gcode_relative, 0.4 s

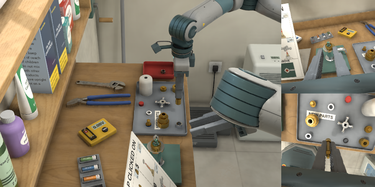R 637 -194 941, 0 0 -100, 16 -99 0, 11. L 566 44 1010, 90 14 -42, 16 -99 0, 26. Base. Camera 554 853 1775, 16 -76 -62, -98 -20 -1

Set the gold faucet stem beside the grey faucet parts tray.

T1 G91 G1 X0.3 Y0.1 Z-9.6 A0.0 B0.0 C0.0 S0.0
